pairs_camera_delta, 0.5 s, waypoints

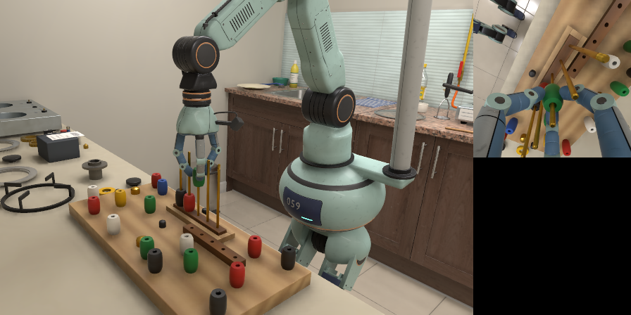R -85 31 826, -1 95 30, -74 20 -64, 22, tips 0 -19 146, 17 9 147, -16 9 146. Base. Camera 450, 4 -95 -31

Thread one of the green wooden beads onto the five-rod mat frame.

position x=-1 y=+41 z=+14 rotation rx=-0.2 ry=+0.0 rz=+0.2 grip=-15 thumb thumb_x=+0 thumb_y=+10 thumb_z=-4 index index_x=-15 index_y=-8 index_z=-7 middle middle_x=+14 middle_y=-6 middle_z=-7
